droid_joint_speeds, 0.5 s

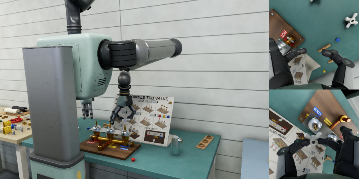R joints 96 23 -111 130 -71 -6 60, 333 -76 160, -4 2 -100, -71 70 4, 16, tips 0 -19 129, 23 78 145, 0 15 130, -23 78 145. L joints 101 51 -124 125 -65 -5 23, 389 247 136, -5 -3 -100, 73 68 -6, 38, tips 0 29 129, 23 -103 129, 0 -27 131, -23 -102 130. Torso joints 824. Base. Camera -732 -697 545, 88 45 -17, 45 -89 -4

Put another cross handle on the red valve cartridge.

[0.00, 0.00, 0.00, -0.01, 0.00, 0.00, 0.00, 0.99, 0.000, 0.000, 0.000, 0.000, 0.000, 0.000, 0.000, 0.000, 0.000, 0.000, 0.000, 0.000, -0.22, 0.41, 0.02, -0.47, 0.13, -0.01, -0.21, 0.70, 0.000, 0.000, 0.000, 0.000, 0.000, 0.000, 0.000, 0.000, 0.000, 0.000, 0.000, 0.000, -0.001, 0.000, 0.000, 0.000]
